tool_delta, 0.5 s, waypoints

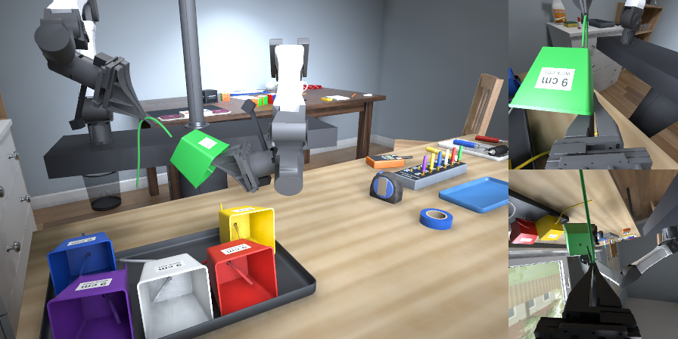R -254 135 747, 89 46 -1, 13 -23 96, 2. L -104 236 740, -93 31 21, 17 -15 97, 1. Camera 364, -1 34 94, 100 3 0

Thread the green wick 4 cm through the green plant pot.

R500500500500500500498 L500500500500500500499
